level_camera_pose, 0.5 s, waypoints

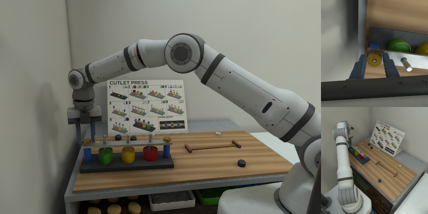R -261 350 733, 0 100 0, 93 0 36, 34. Base. Camera 469, 1 29 96, 100 -3 0
R435588433500600500593500536034 B500500500

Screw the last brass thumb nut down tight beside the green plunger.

R435588433500600500506500600034
